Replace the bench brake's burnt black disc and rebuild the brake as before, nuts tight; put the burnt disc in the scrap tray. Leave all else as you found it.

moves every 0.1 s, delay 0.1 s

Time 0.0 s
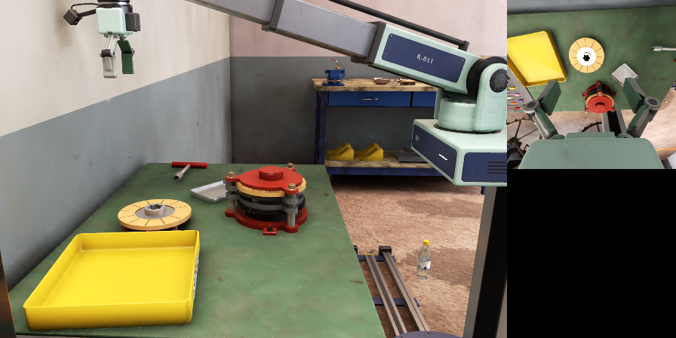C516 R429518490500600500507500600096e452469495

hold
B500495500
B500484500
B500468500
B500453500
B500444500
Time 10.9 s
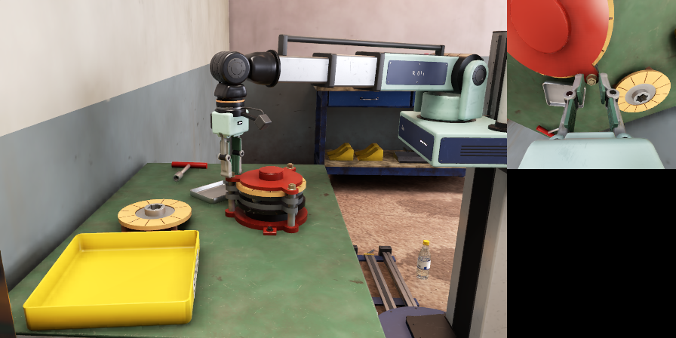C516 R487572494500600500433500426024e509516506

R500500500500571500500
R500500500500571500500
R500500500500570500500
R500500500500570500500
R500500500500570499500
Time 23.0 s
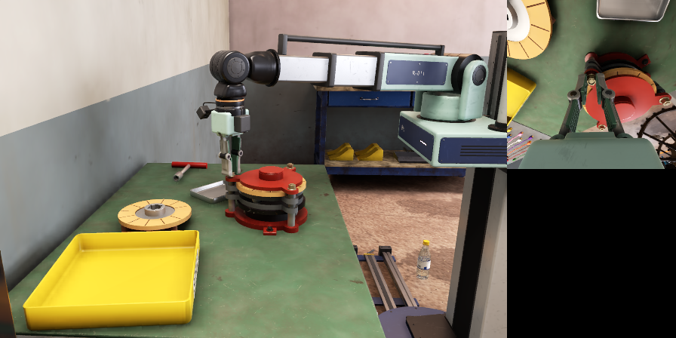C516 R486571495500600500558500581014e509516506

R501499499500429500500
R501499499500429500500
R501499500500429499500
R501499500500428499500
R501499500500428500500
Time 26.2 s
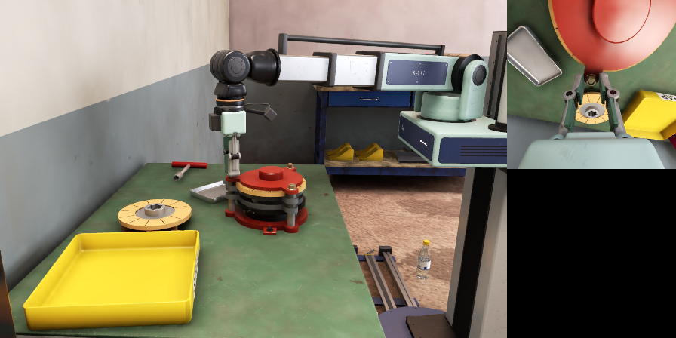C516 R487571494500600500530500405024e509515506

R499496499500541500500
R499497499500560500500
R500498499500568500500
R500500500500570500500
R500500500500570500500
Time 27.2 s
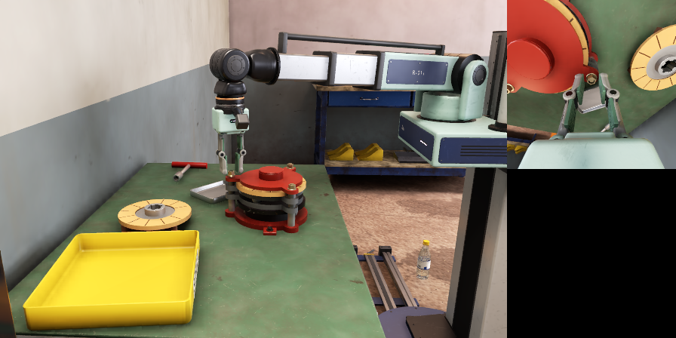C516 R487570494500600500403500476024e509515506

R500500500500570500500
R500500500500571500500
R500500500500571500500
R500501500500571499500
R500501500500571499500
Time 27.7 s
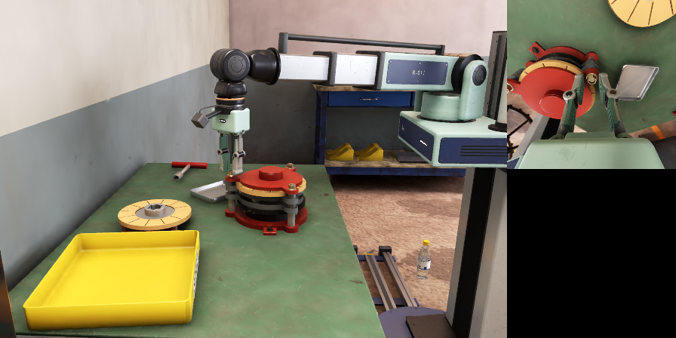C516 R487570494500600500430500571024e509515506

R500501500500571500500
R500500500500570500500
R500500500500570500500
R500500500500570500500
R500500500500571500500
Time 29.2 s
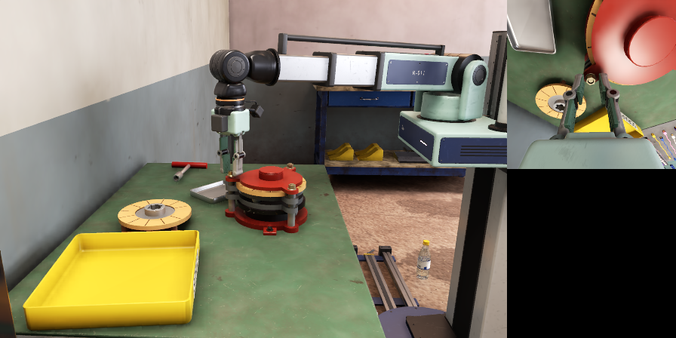C516 R487571494500600500573500432024e509515506

hold
hold
R500500500500500500476
hold
hold
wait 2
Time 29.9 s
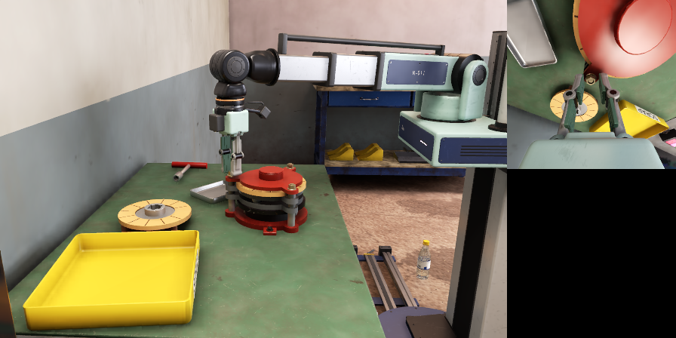C516 R487571494500600500560500420024e509515506

hold
hold
hold
R501500499500498500500
R501500499500481500500
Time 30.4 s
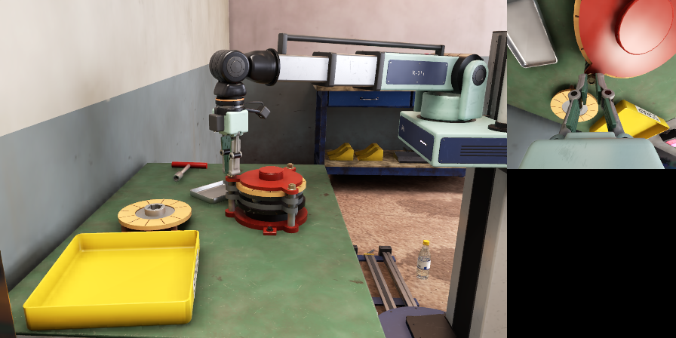C516 R487571494500600500560500420012e509515506

R501500499500459500500
R501500499500440500500
R501500499500432500500
R501500499500429500500
R501500499500429500500
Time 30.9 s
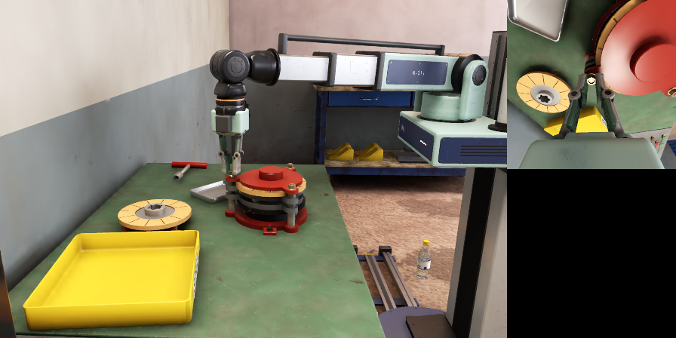C516 R487571494500600500597500476012e509515505

R501500499500428500500
R501500499500428499500
R500500499500429499500
R500500499500429499500
R500500499500429500500
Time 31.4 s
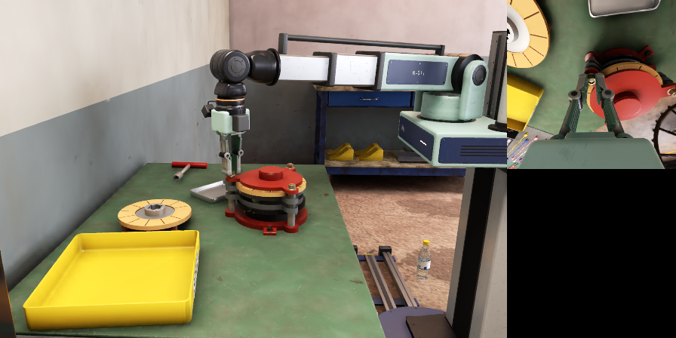C516 R487571494500600500562500578012e509515506

R500500499500428500500
R500500499500429500500
R500500499500429500500
R500500499500429500500
R500500499500428500500
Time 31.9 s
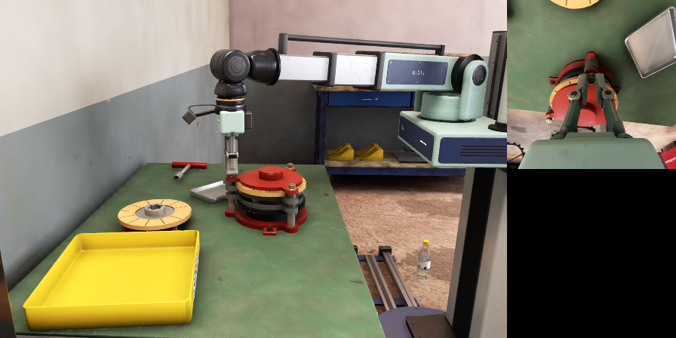C516 R487571495500600500464500593012e509515506

R500500499500428500500
R500499499500429500500
R500499499500429500500
R500499499500429500500
R501499499500428500500
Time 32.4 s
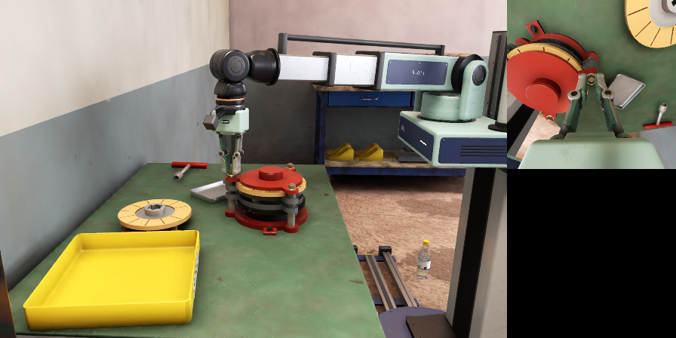C516 R487570495500600500403500526012e509515506

R501499499500429500500
R501499499500429500500
R500499499500429500500
R500500499500429500500
R500500499500429500500
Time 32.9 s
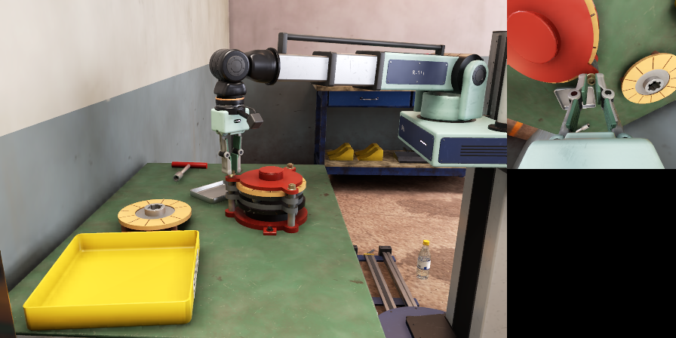C516 R487570494500600500429500429012e509515506

R501500499500429500500
R501500499500430500500
R501500499500443500500
R501500499500461500500
R501499499499480500500
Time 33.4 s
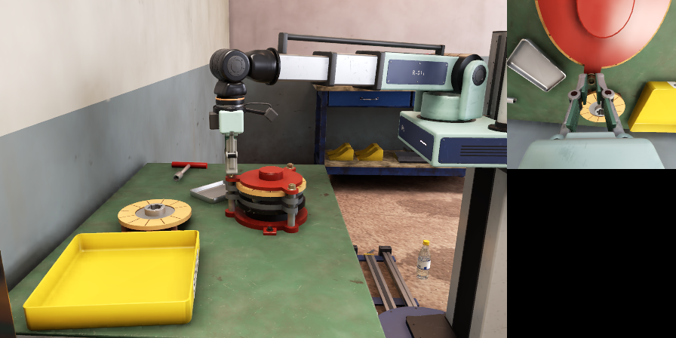C516 R487570494500600501523501403012e509515505

R501497499
hold
hold
R500499499
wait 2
R501493500
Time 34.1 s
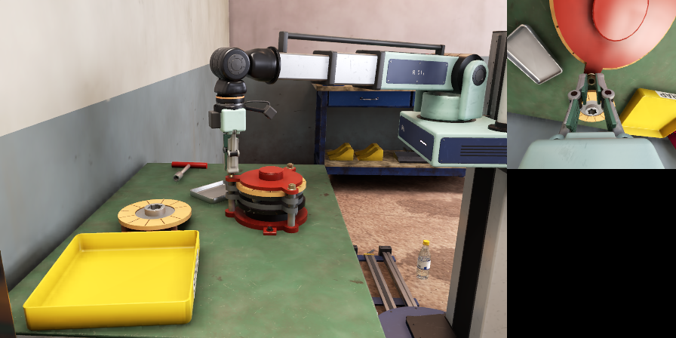C516 R487569494500600500530500405012e509514506

R500486501500503500500
R500479506500516500500
R498477515500533500500
R496482531500549499500
R495489546500558499500
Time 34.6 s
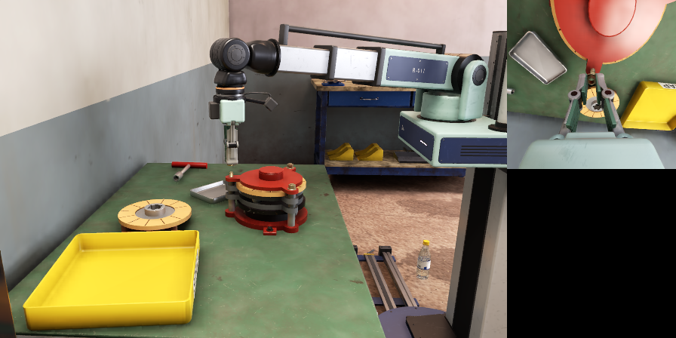C516 R486564496500600500515500401012e509509507

R494496557500563500500
R494499560500565500500
R494504557501565500500
R494509552501565500500
R495518544501564500500
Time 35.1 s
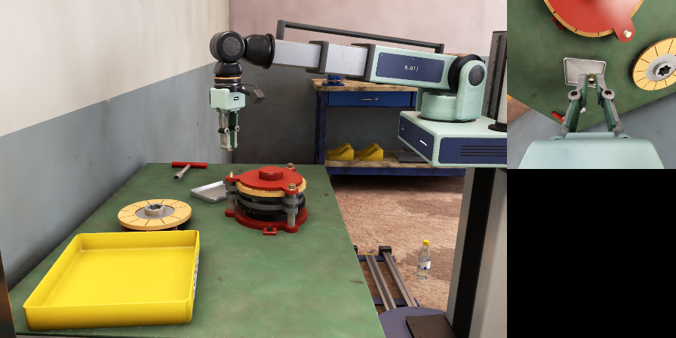C516 R484561518500600499431499428012e508507527

R496525536500565500500
R497535526500565500500
R498543517500564500500
R499549509500562500500
R500550504500557500500
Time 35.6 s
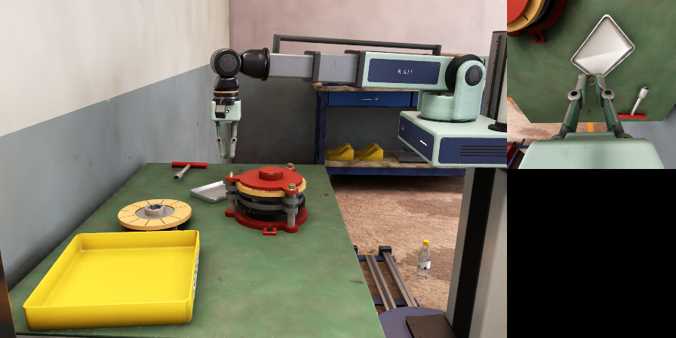C516 R482575533500600500403500524012e507521540

R500543501500546500500
R500531500500533500500
R500517500500519500500
hold
hold
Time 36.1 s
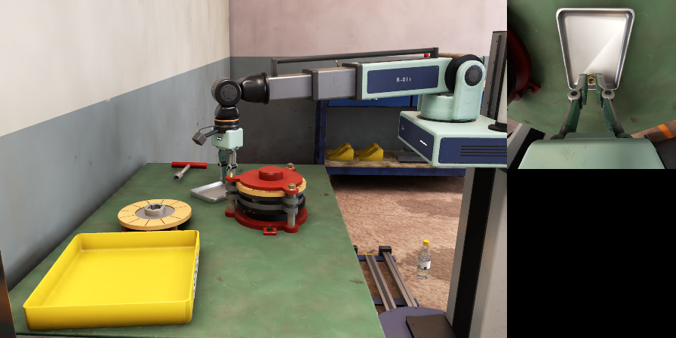C516 R482590534500600500430500571012e507532540

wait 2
R500501500
R499503501
R498505502
R498506502
R498506502
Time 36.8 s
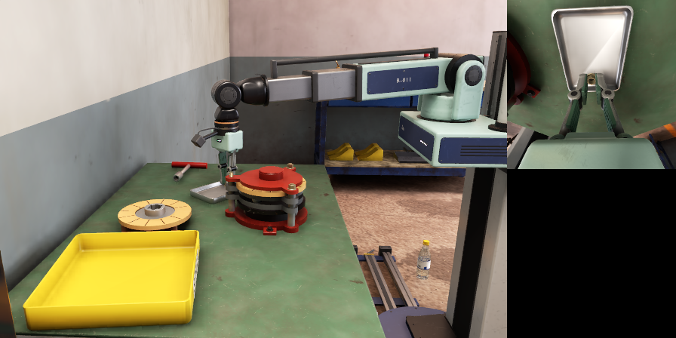C516 R482591534500600500431500572012e506532540

R498506502
R498506502
R499506502
R499505501
R500504501
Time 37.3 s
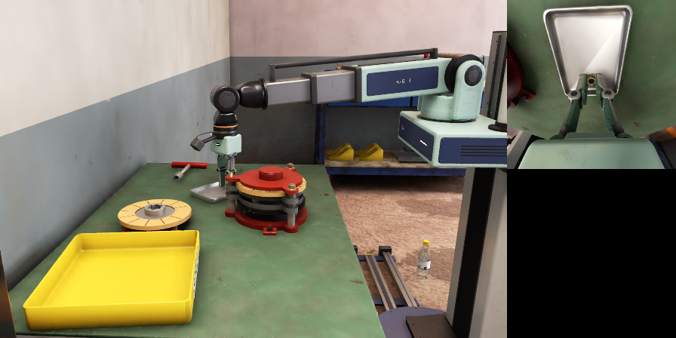C516 R481593535500600500431500572012e506535541

R500504500
R500504500
R500504500
R500500500
hold
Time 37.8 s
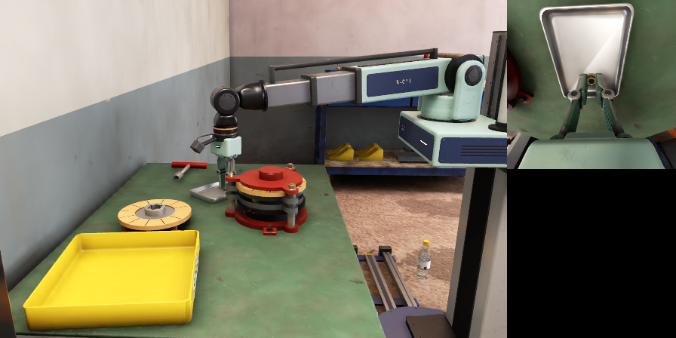C516 R481595535500600500431500572012e505536541

hold
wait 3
R500500500500500500511
hold
hold
hold
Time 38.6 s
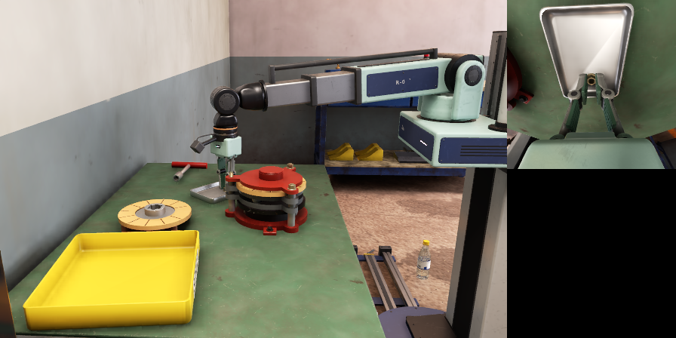C516 R481595535500600500431500572017e506536541

hold
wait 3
R499491500
R499481500500503500500
R500464500500517500500
R501451499500533500500
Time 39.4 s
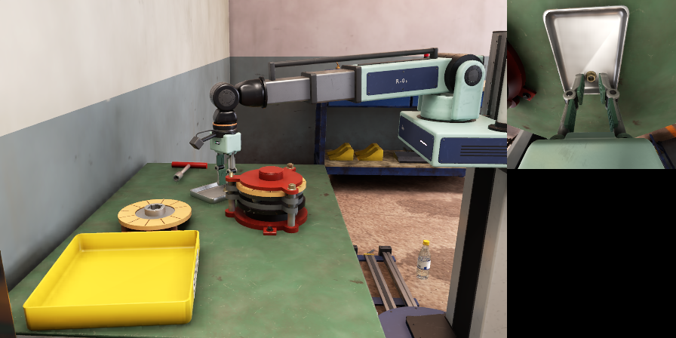C516 R481591535500600500432500573024e505533541

R504442494500549500500
R508441487500559499500
R515449475500564499500
R522460464500566499500
R529476452500565500500
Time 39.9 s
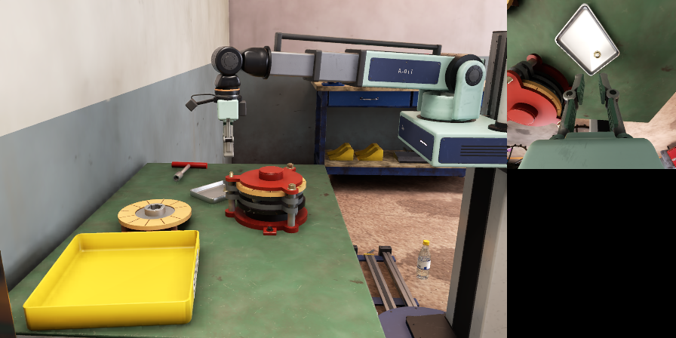C516 R484568530500600500501500600024e507514538

R534487445500563500500
R536496441500560500500
R537498439500558500500
R537500439499558500500
R537500439499558500500
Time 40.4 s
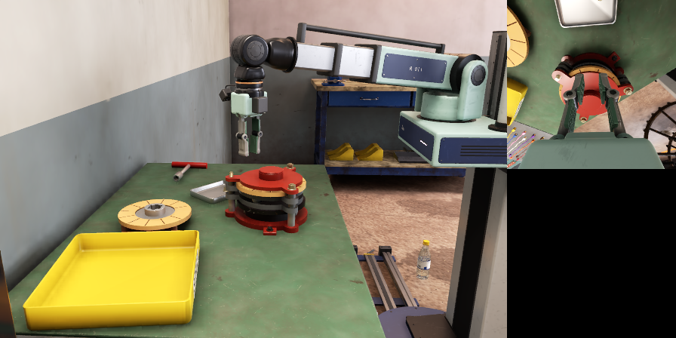C516 R499563506500600501580500561024e520509519

R537500440499558500500
R537500440499557499500
R535501443499555499500
R532503448499552499500
R524507461500543500500
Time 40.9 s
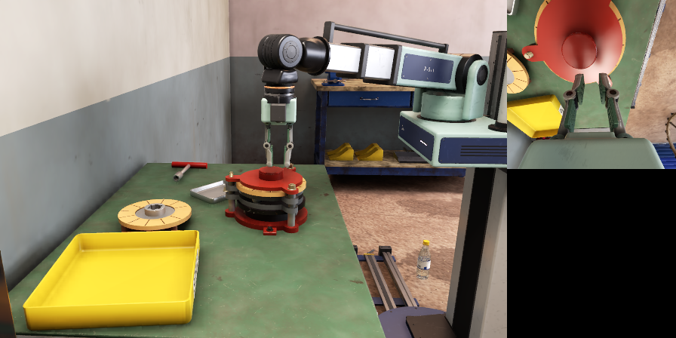C516 R516563479500600500597500474024e536509494

R516510475500533500500
R507509488500519500500
hold
hold
hold
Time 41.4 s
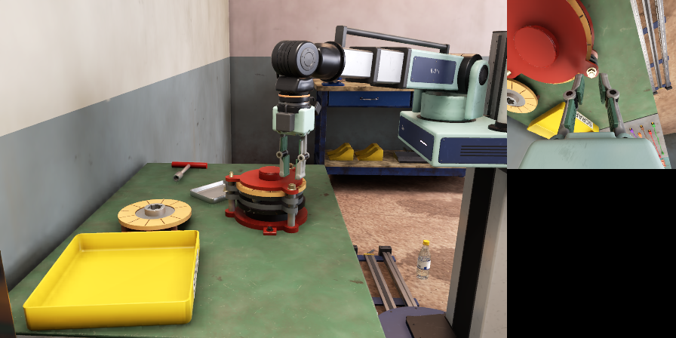C516 R520566472500600500585500447024e539511488

R500500500
R500501500500501500500
R501505500500502500500
R501509500500503500500
R501511500500503500500
R500511500
R500510500
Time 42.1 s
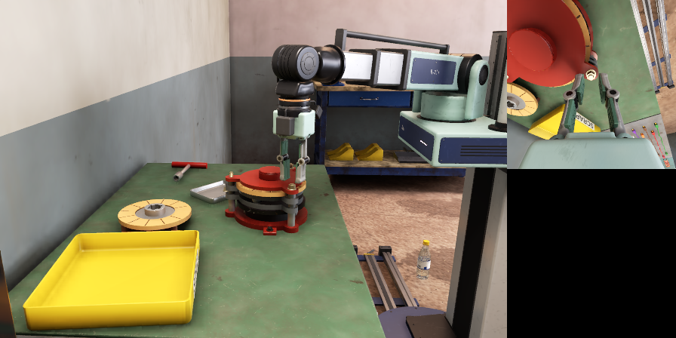C516 R520569472500600500583500444024e539514488

R500509500
R500507500
hold
hold
R500500500500500500476
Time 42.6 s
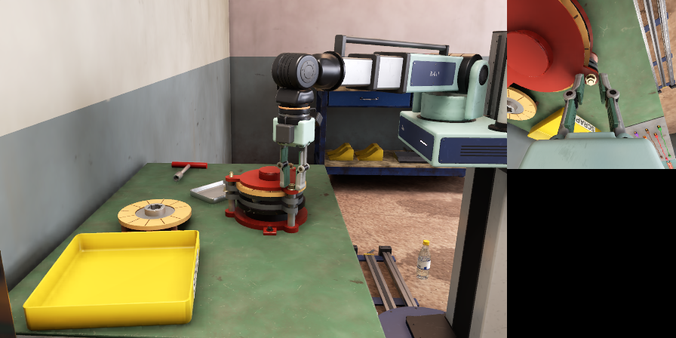C516 R520572472500600500583500444024e539517488

hold
hold
hold
hold
hold
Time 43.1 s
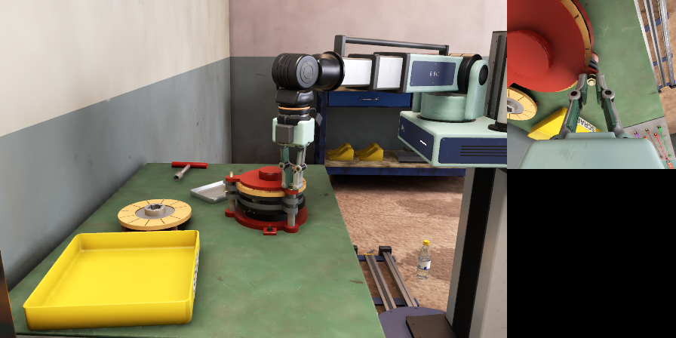C516 R520572472500600500583500444013e539517488

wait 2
R500500499500477500500
R500499499500454500500
R500499499500435500500
R500499499500430500500
R501499499500429499500
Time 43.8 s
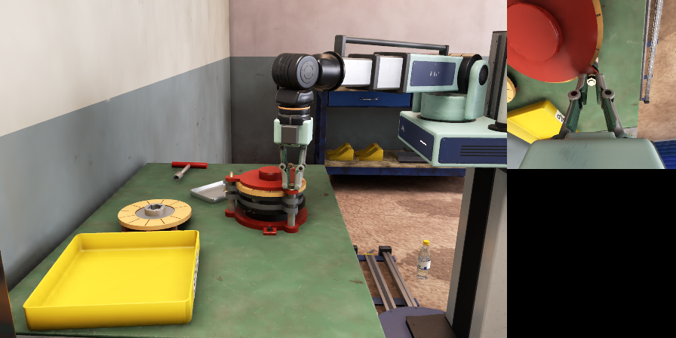C516 R520572472500600500598500482012e539517488

R501499499500429499500
R501499499500429499500
R501499499500429499500
R501499499500429499500
R501499499500429499500
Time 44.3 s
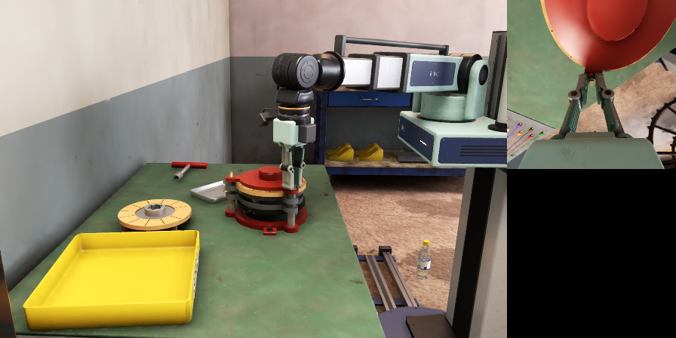C516 R520572472500600500566500575012e539516488

R501499499500429499500
R501499499500429500500
R501499499500429500500
R501499499500429500500
R501499499500429500500
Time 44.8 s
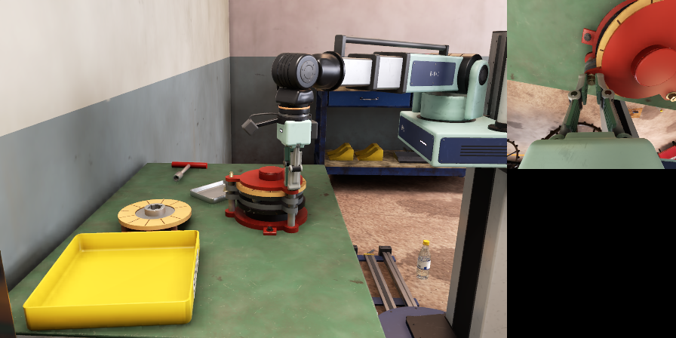C516 R520572472500600500468500595012e539516488

R501499499500429500500
R501499499500428500500
R501499499500428500500
R501499499500429500500
R501499499500429500500
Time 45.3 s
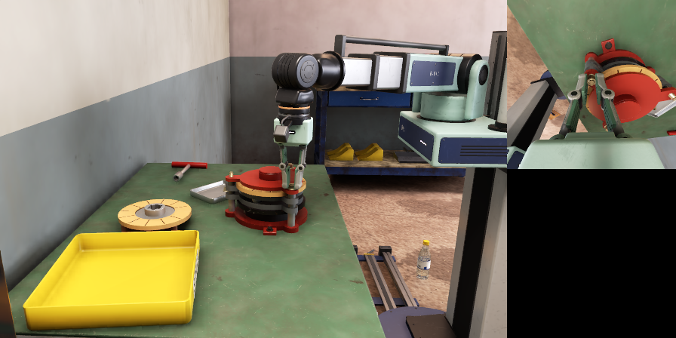C516 R520572472500600500400500509012e539516488

R501499499500429500500
R501499499500429500500
R501499499500429500500
R500499499500429500500
R500499499500429500500
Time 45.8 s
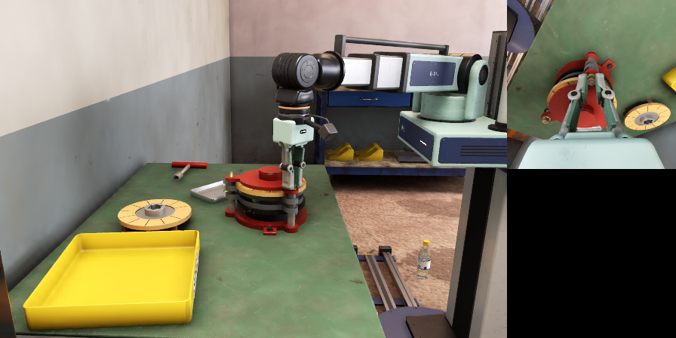C516 R520572472500600500433500426012e539516488

R500499499500429500500
R501499499500429500500
R501499499500433500500
R501499499500453500500
R500500499500475500500
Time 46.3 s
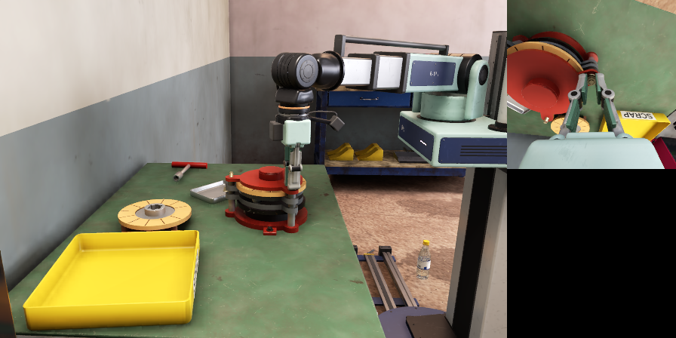C516 R520572472500600500530500404012e539516488

hold
hold
hold
R501500499500500500511
hold
hold
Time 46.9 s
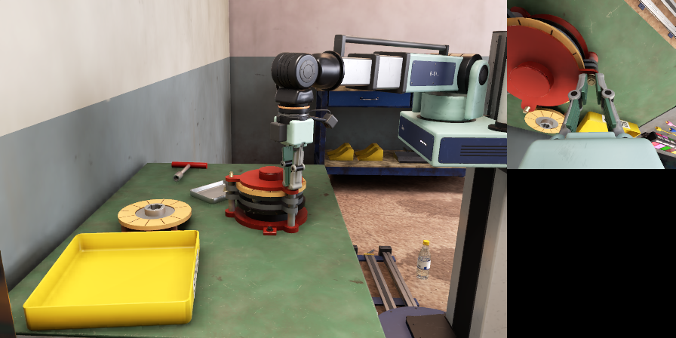C516 R520572472500600500550500413012e539516488

hold
hold
hold
R499500500500504500500
R499500500500523500500
R500500500500545500500
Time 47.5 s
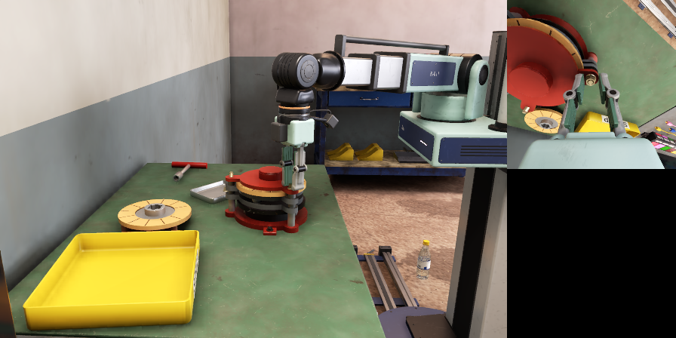C516 R520572472500600500549500413024e539516488

R500500500500562500500
R500499500500569500500
R500500500500570500500
R500500500500571500500
R500500500500570500500
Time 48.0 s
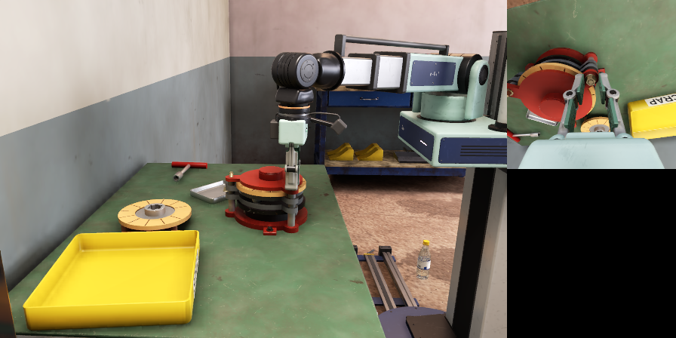C516 R520572472500600500469500405024e539516488

R500500500500571500500
R500500500500570500500
R500500500500571499500
R500500500500571499500
R500500500500571500500
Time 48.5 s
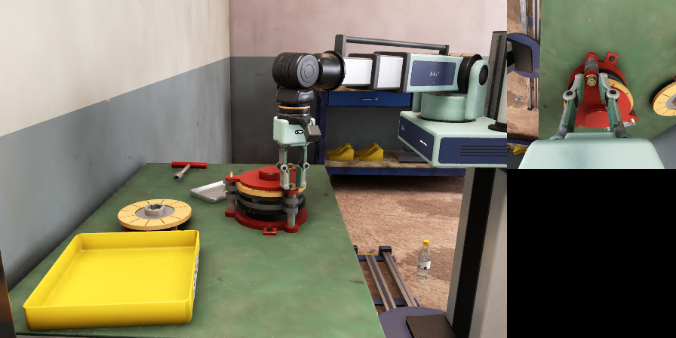C516 R520572472500600500401500489024e539516488

R500500500500570500500
R500500500500570500500
R500500500500570500500
R500500500500571500500
R500500500500571500500
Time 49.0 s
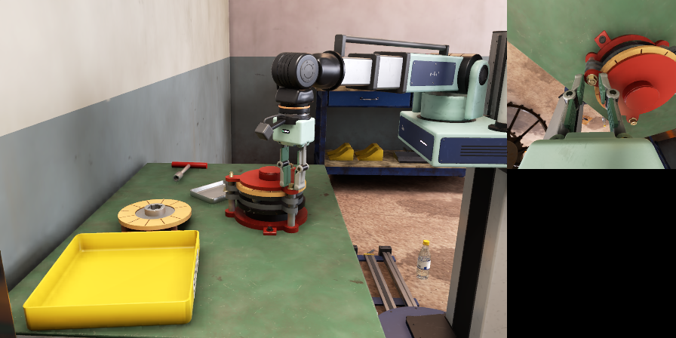C516 R520572472500600500440500580024e539516488

R500500500500571500500
R500500500500571500500
R500500500500570500500
R500500500500570500500
R500500500500570500500
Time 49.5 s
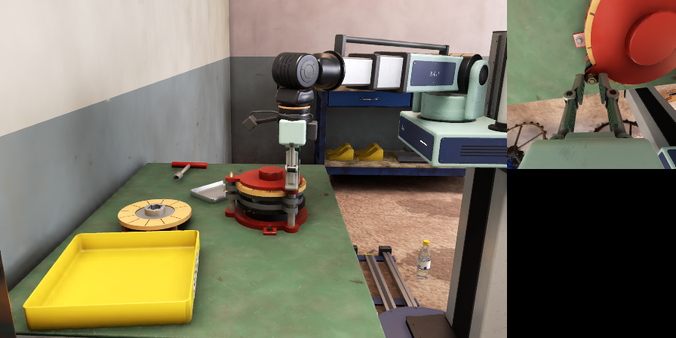C516 R520572472500600500529500596024e539516488

R500500500500571500500
R500500500500571500500
R500500500500571500500
R500500500500571500500
R500500500500570500500
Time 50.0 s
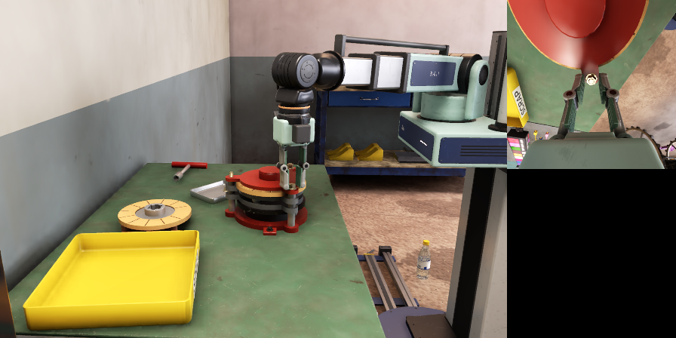C516 R520572472500600500597500523024e539516488

R500500500500567500500
R500500500500553500500
R500500500500535500500
R500500500500517500500
hold
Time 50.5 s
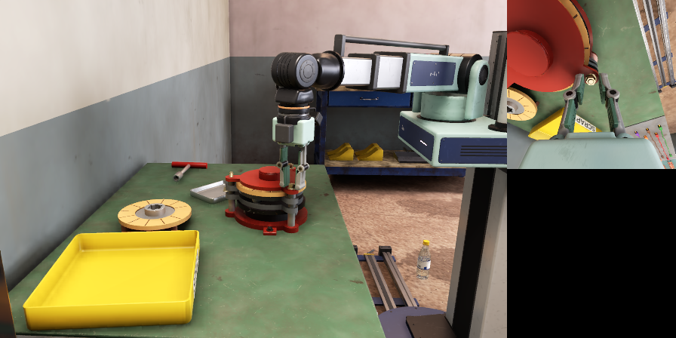C516 R520572472500600500580500440024e539516488

hold
R500500500500500500476
hold
hold
hold
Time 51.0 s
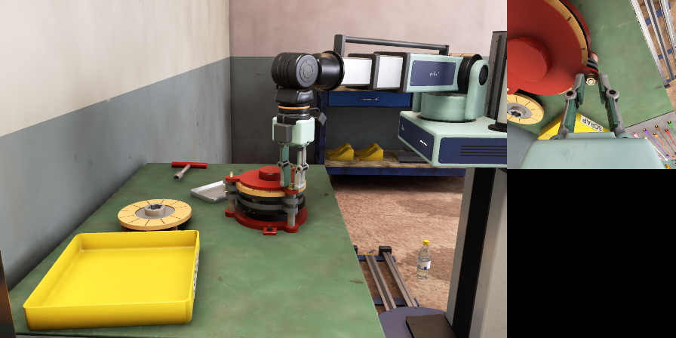C516 R520572472500600500576500436016e539516488

R501500500500496500500
R501500500500477500500
R501500500500455500500
R501500500500438500500
R501500500500431500500
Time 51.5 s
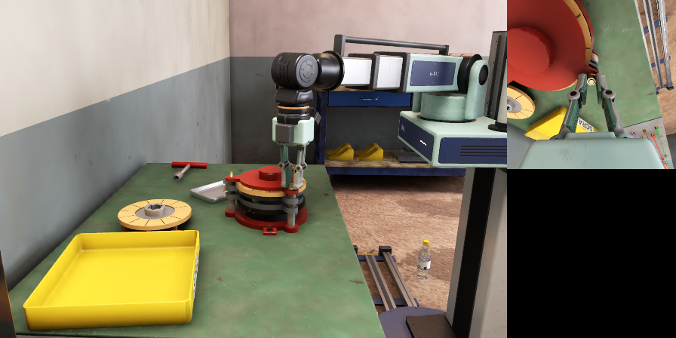C516 R520572472500600500588500453014e539516488

R501500500500429500500
R501500500499428500500
R501500500499429500500
R500500500500429500500
R500500500500430500500
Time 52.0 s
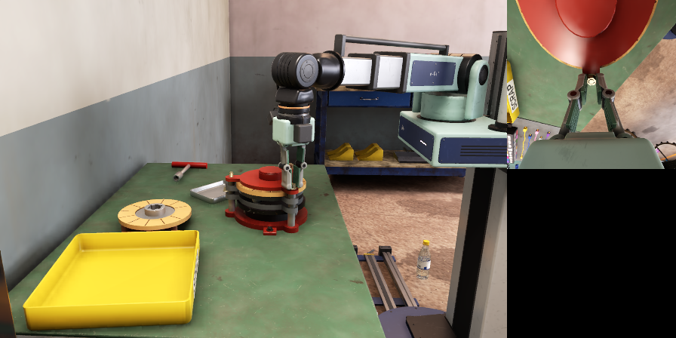C516 R520572472500600500585500552014e539516488

R500500500500429500500
R500500499500429500500
R500500499500429500500
R500500499500430500500
R500500499500430500500
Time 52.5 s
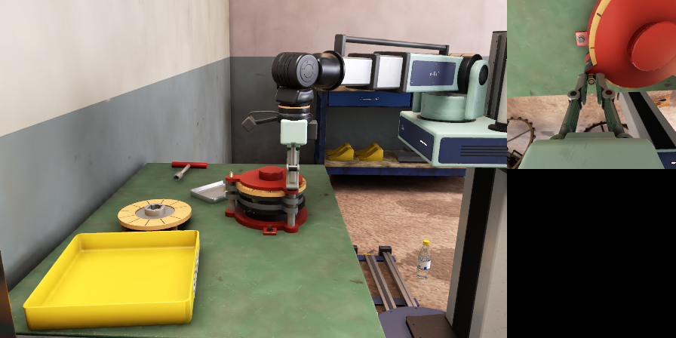C516 R520572472500600500498500600014e539516488

R500500499500429500500
R500500499500429500500
R500500499500429500500
R500500499500429500500
R500500499500429500500
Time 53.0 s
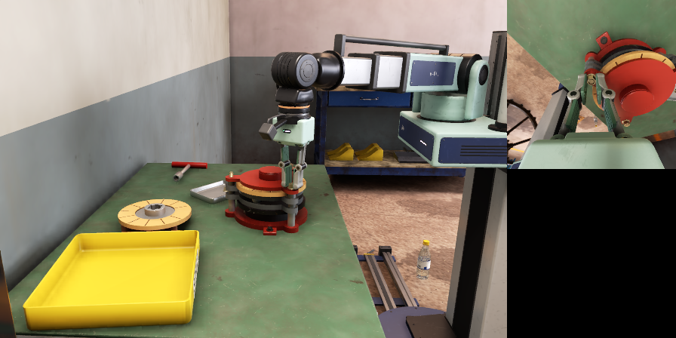C516 R520571472500600500413500549014e539516488

R500500499500430500500
R501500499500430500500
R501500499500430500500
R501500499500429500500
R501500499500429500500
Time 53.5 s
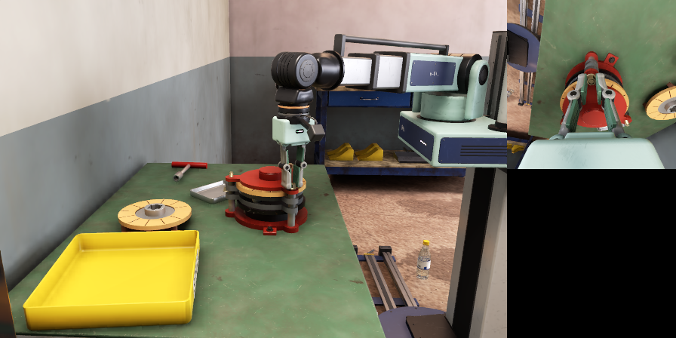C516 R520571472500600500414500450014e539516488

R501500499499429500500
R501500499499429500500
R501500499500429500500
R501500499500432500500
R501500499500447499500
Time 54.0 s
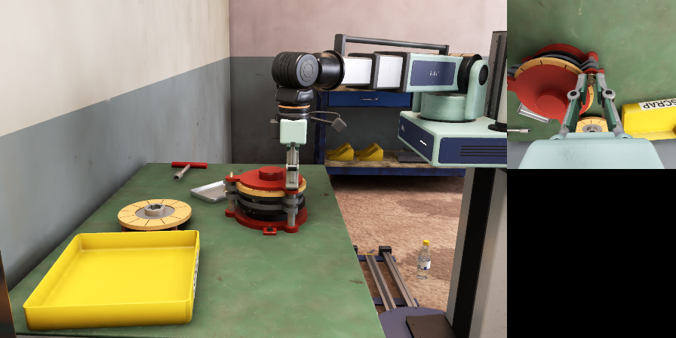C516 R520571472500600500501500400014e539516488

R501500499500466499500
R501500499500483500500
hold
hold
hold
